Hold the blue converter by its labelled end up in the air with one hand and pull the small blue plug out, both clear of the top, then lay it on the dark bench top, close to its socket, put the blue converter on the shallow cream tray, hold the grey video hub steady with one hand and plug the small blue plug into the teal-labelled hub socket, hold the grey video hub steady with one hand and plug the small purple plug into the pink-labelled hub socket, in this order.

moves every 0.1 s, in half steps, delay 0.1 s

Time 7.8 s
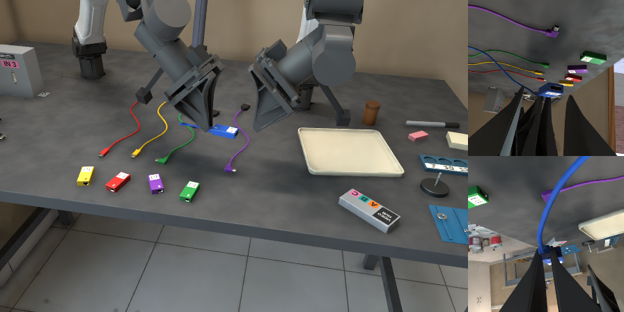C535 R493587401568570477525507597010 L513585400428568517481504402044

R496494510500484500500 L492500497492514506500
R498498505500492500500 L495498498
hold
hold
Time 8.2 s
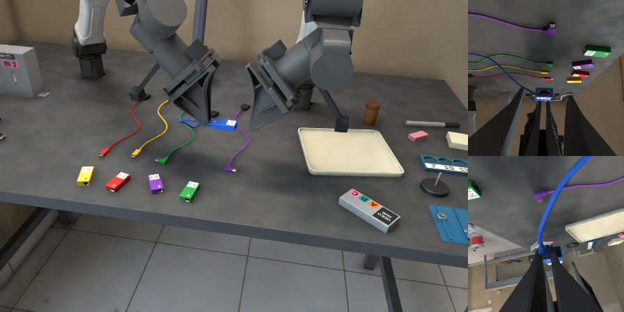C535 R493586402569570482518507598010 L512585400428567519475501403044

hold
L489500500503498501500
L479502502506496500500
L469506504511494500500
L464508506514494498500
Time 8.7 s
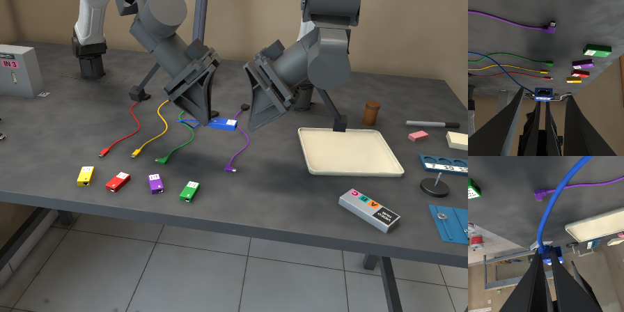C535 R493586402569570482518507598010 L510585400428567519477503403044

L464508508513494499500
L469506509511496500500
L476506505
L483502505503498501500
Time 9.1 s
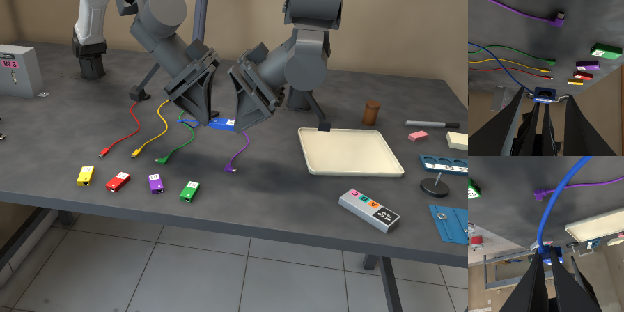C535 R493586402569570482518507598010 L504586402428566522479510403044

hold
L494498500
hold
L497498499501500502460
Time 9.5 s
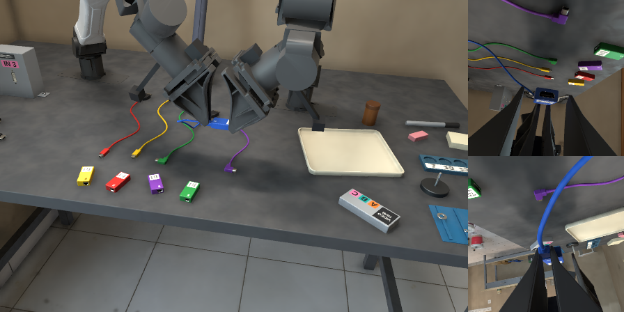C535 R493586402569570482518507598010 L503587402428566522480510403044

L497498499501500502460
L497498499500500500463
hold
R496504502501500502500 L500500500
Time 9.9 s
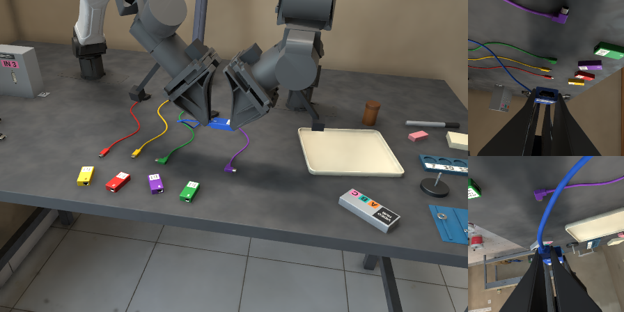C535 R493586402569570482518507598010 L503587402429567522480510403021

R481514506506502508500 L514506496497498493500
R462528512510506518500 L528514490496498484500
R445536519513510527500 L540520488495498476500
R428546525518514534500 L552524485492498471500
R412554532523516540500 L564528482491498463500
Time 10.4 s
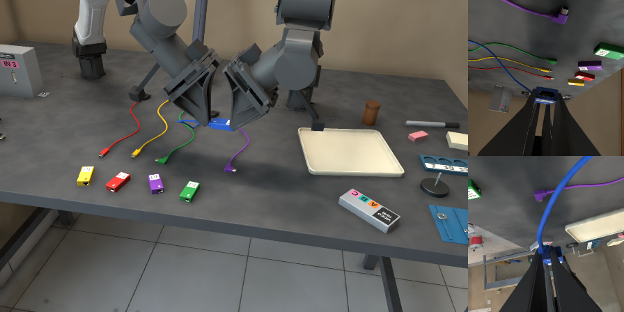C535 R492587402568571482519507598010 L504587402429568521481510402021

R401556539525518546500 L570530482489498459500
R438532528 L541516489494500474500
R471514514508504514500
hold
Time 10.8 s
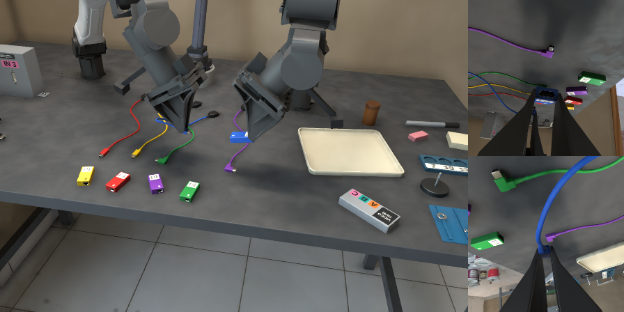C535 R479594407551585486525500597010 L513591399443580517483509402021

hold
L504500498
R497504499499502503500 L504502498499498498500
R508506492497510499500 L500502500500492500500
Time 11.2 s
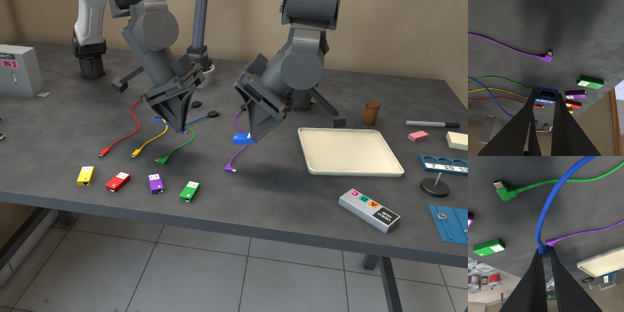C535 R479594407550585487526500597010 L513591399444581517483508402021

R517510484497518497500 L497504503499482503500
R528514473493528494500 L495506504499472503500
R532518467491534493500 L494508502496466502500
R532524463490538491500 L494508500496462502500
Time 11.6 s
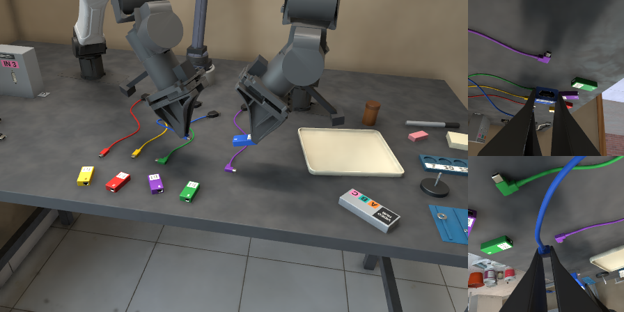C535 R483596403550583476540502592010 L512593400441581507498507400021

R531524461492540490500 L496510502496460502500
R533522458492542490500 L497510503498458501500
R534522458492542490500 L499510503498458501500
R535520459490540491500 L498510501496458502500
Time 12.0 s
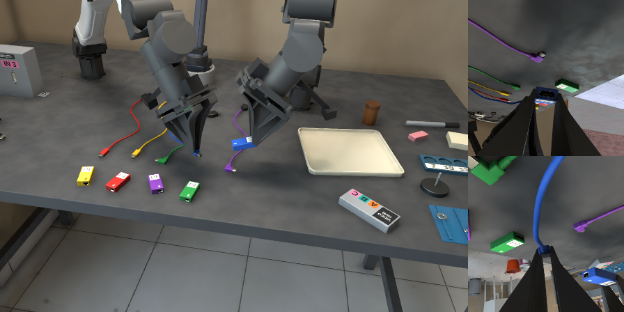C535 R489600396546579459563504578010 L512594400441580490524506403021

R535518459490540491500 L498510501496458502500
R533518460489540489500 L500510500496458502500
R530522464492538490500 L500510500496456502500
R526526468492532492500 L500510500496456502500
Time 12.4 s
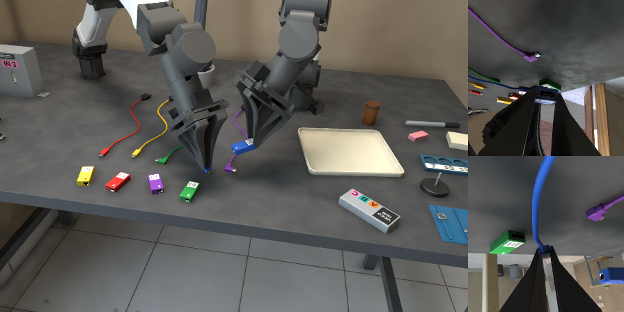C535 R494604389538574444580505560010 L512596400445579473548504413021

R520526474493524494500 L500510500496456502500
R513524484496516495500 L500508500496458502500
R508520492 L500508500496458500500
R505514496 L499508498496458500500
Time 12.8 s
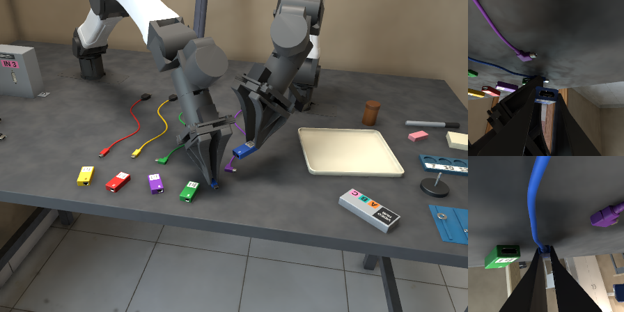C535 R496608386533571438586504550010 L512598400452578460568504426021

R503508497497502499518 L502508499496458502500
L502506499496464502500
R498502501 L500506500496472502500
R494490507
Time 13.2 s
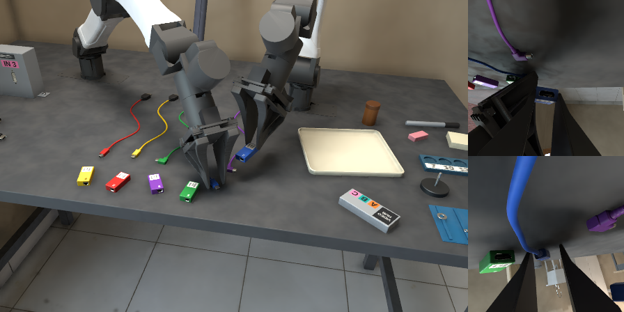C535 R497609385533570437587504550027 L512600401464577447584503446021

R489476511 L499500498498492501500
R484466520
R485464526
R487476521
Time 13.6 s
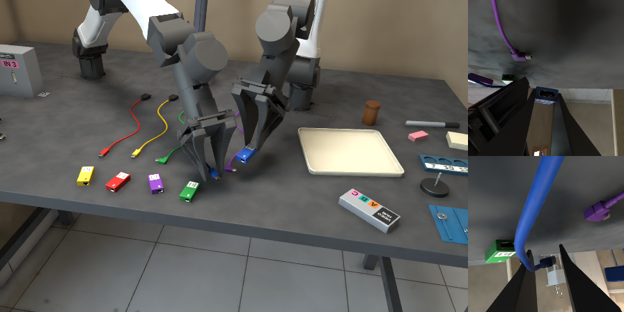C535 R495604389533570437587504550028 L512600401465577446586503449021

hold
hold
hold
hold
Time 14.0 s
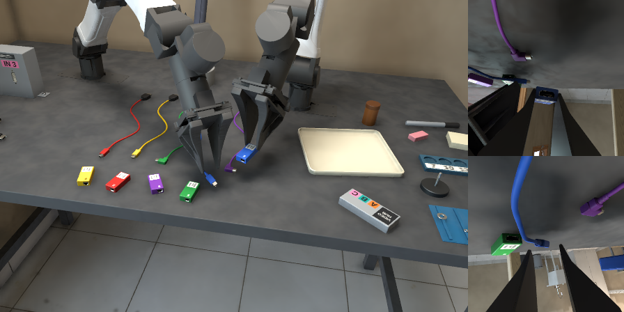C535 R495603390533571437587504550028 L512600401465577446586503449021

L525502507498490501500
L551504518496480502500
L576508531496470502500
L593508542499464503500
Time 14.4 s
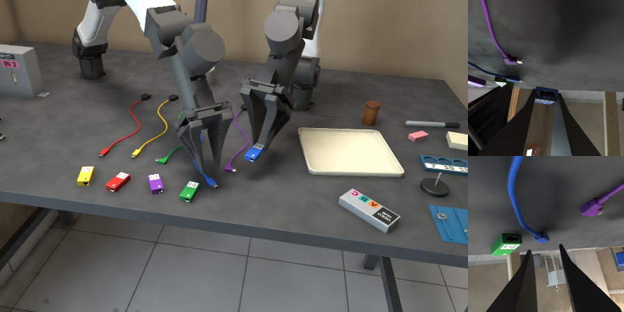C535 R495603390533571437587504550028 L517601403469576443589503455021

L602510548499460503500
L606512551498460505500
L606512551498460505500
L608510552498458505500
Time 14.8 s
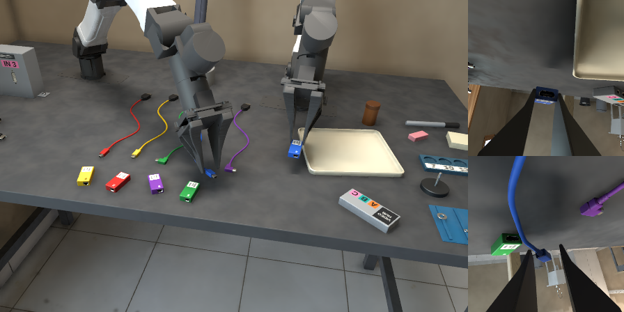C535 R495603390533571437587504550028 L539603411485574434598504483021

L603512550498460505500
L597518546498464505500
L581524540498470505500
L563528532500478504500
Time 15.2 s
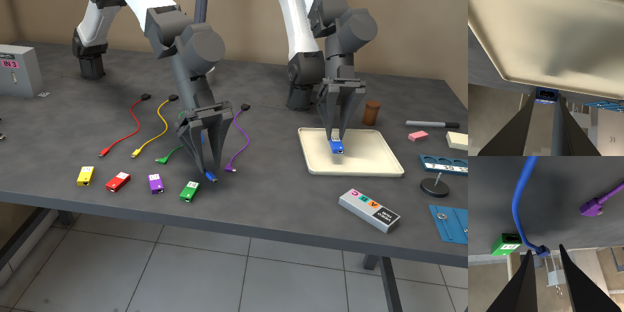C535 R495603390533571437587504550028 L556605418499572431600506506021

L538528519499486503500
L519524509
hold
L501506502500500500521
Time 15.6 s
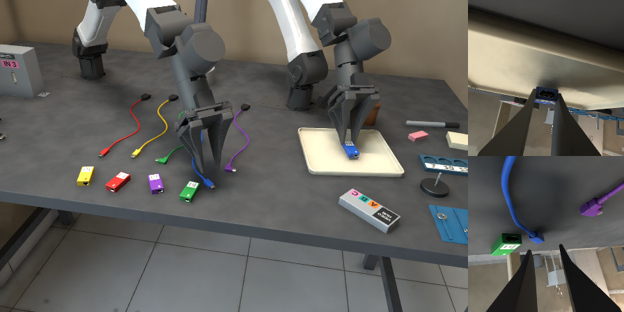C535 R495603390533571437587504550028 L563609421504572431599508515021

L499504503500502500500
hold
hold
L499500503
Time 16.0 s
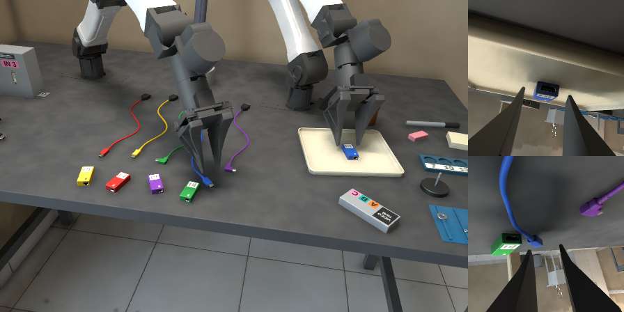C535 R495603390533571437587504550028 L563609421504571430599509515042

L497488503502500499500
L497476503504498500500
L499470492510494504500
L501474476518488506520
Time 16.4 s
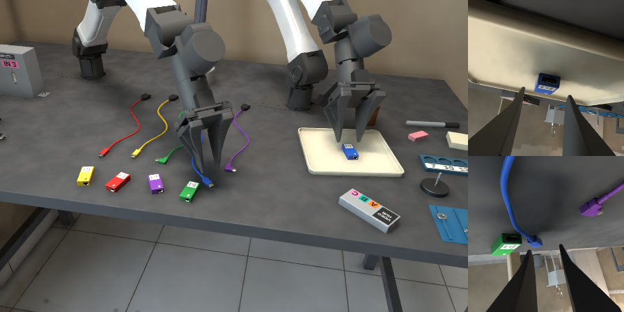C535 R495603390533571437587504550028 L563606421504573432598509516042

L505482450523482508500
L508490432527478508500
L508496419528476510500
L508498414531474511500
